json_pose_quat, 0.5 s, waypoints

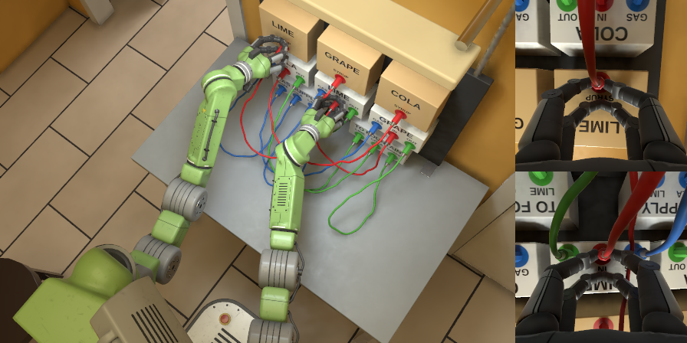R 827 115 210, 92 6 -38, -7 100 0, 10, tips 19 -9 143, 18 17 146, -18 5 142, -18 -3 142. L 827 311 340, 93 -4 -36, 5 100 0, 10, tips 17 9 143, 18 -17 145, -18 -5 143, -18 4 143. Base. Camera 179 -243 1571, 24 28 -93, 60 -79 -9
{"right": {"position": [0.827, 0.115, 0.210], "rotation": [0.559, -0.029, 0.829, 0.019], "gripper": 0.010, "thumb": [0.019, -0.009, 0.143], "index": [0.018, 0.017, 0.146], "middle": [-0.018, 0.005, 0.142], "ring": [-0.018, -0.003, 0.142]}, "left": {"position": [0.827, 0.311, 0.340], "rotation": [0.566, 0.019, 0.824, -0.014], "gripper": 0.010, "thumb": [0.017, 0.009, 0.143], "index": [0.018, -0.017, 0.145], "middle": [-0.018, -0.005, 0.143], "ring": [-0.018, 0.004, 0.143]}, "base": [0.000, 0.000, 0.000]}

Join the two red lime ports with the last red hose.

{"right": {"position": [0.828, 0.115, 0.211], "rotation": [0.563, -0.014, 0.826, 0.010], "gripper": 0.000, "thumb": [0.018, 0.029, 0.114], "index": [0.018, -0.041, 0.093], "middle": [-0.018, -0.040, 0.098], "ring": [-0.018, 0.041, 0.098]}, "left": {"position": [0.827, 0.309, 0.339], "rotation": [0.567, 0.009, 0.824, -0.009], "gripper": 0.000, "thumb": [0.018, -0.028, 0.115], "index": [0.019, 0.040, 0.095], "middle": [-0.018, 0.041, 0.096], "ring": [-0.018, -0.042, 0.096]}}
